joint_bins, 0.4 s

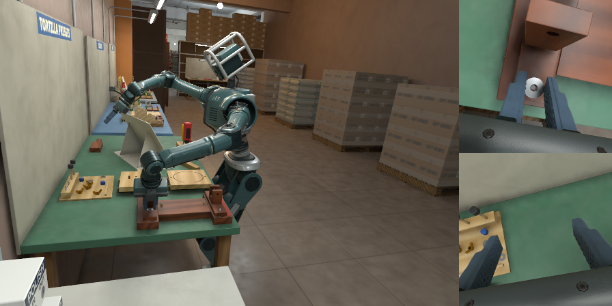R joints 111 22 -111 83 -107 62 71, 643 -94 1068, 65 -2 -76, -4 -100 0, 82. L joints 72 68 -83 54 -67 84 -109, 459 519 879, 0 -39 -92, -100 2 -1, 21. Torso joints 396. Base. Camera 505 1506 1387, -30 -91 -29, -95 29 8

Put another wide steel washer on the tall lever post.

128 128 128 128 128 128 128 190 126 127 128 127 128 126 127 40 128 128 128 128
